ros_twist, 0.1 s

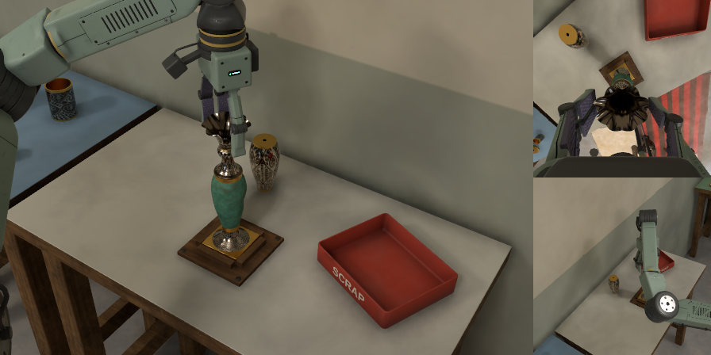R 686 -25 1043, 0 0 -100, -50 -87 0, 82. Base. Camera 58 -570 1604, 63 47 -62, 60 -80 0

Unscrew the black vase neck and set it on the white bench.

twist: {linear: {x: 0.000, y: 0.000, z: 0.000}, angular: {x: 0.00, y: 0.00, z: 0.04}}
gripper: {position: 0.042}
cmd_vel: {linear: {x: 0.000, y: 0.000}, angular: {z: 0.00}}
